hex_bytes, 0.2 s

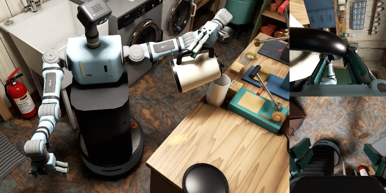R -411 1060 486, 0 100 0, -99 0 -10, 120. L 206 641 828, -62 23 -75, -20 -97 -13, 22. Camera 1864, 0 74 67, 100 0 0

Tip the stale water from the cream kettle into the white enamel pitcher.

8008008008008008000008628227AA78481078FFFF
